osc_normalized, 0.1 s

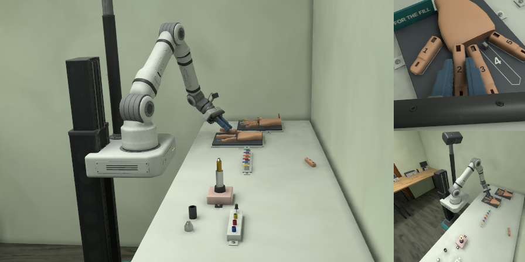R 387 391 62, 73 -31 -61, -40 -92 0, 16. Base. Camera 561 -1678 581, -15 96 -25, 99 14 -4

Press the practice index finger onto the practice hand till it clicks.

[0.004, -0.002, -0.009, 0.000, 0.000, 0.000, 0.99, 0.000, 0.000, 0.000]
